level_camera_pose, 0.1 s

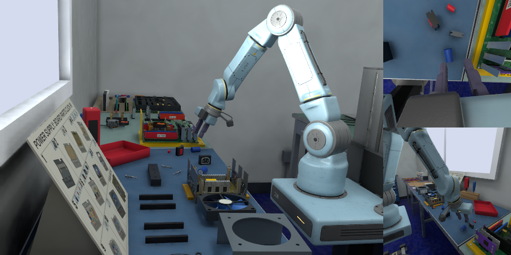R 53 334 1424, -40 92 1, -47 -21 86, 30. Base. Camera 411, 1 21 98, 100 -6 0
R513584606460592501453479586030 B500500500

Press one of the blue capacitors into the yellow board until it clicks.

R513585606460592501454479586030
